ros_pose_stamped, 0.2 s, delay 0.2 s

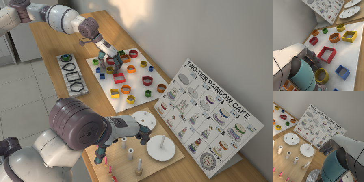R 518 -584 1127, 0 0 -100, 100 0 0, 119, tips 21 -14 152, 30 130 154, 6 130 155. L 799 24 896, 2 -2 -100, -67 74 -3, 53, tips 22 -21 153, 34 -94 155, 9 -94 154. Base. Camera 339 -887 1711, 42 58 -70, 84 -54 6
right_pose: {position: {x: 0.5178, y: -0.5839, z: 1.1272}, orientation: {x: 0.707, y: 0.707, z: 0.000, w: 0.000}}
right_gripper: {position: 0.1190}
right_thumb: {thumb_x: 0.0213, thumb_y: -0.0136, thumb_z: 0.1519}
right_index: {index_x: 0.0299, index_y: 0.1296, index_z: 0.1536}
right_middle: {middle_x: 0.0058, middle_y: 0.1303, middle_z: 0.1545}
left_pose: {position: {x: 0.7990, y: 0.0243, z: 0.8960}, orientation: {x: -0.359, y: 0.933, z: -0.013, w: 0.004}}
left_gripper: {position: 0.0525}
left_thumb: {thumb_x: 0.0217, thumb_y: -0.0213, thumb_z: 0.1530}
left_index: {index_x: 0.0336, index_y: -0.0943, index_z: 0.1545}
left_middle: {middle_x: 0.0088, middle_y: -0.0942, middle_z: 0.1541}
base: {forward: 0.0000, left: 0.0000, turn_left: 0.000}

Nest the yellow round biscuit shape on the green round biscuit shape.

right_pose: {position: {x: 0.5179, y: -0.5838, z: 1.1272}, orientation: {x: 0.707, y: 0.707, z: 0.000, w: 0.001}}
right_thumb: {thumb_x: 0.0212, thumb_y: -0.0135, thumb_z: 0.1519}
right_index: {index_x: 0.0300, index_y: 0.1295, index_z: 0.1536}
left_pose: {position: {x: 0.7990, y: 0.0243, z: 0.8959}, orientation: {x: -0.358, y: 0.933, z: -0.013, w: 0.004}}
left_gripper: {position: 0.0306}
left_thumb: {thumb_x: 0.0218, thumb_y: -0.0315, thumb_z: 0.1530}
left_index: {index_x: 0.0336, index_y: -0.0841, index_z: 0.1545}
left_middle: {middle_x: 0.0088, middle_y: -0.0844, middle_z: 0.1541}
base: {forward: -0.0001, left: 0.0000, turn_left: 0.000}
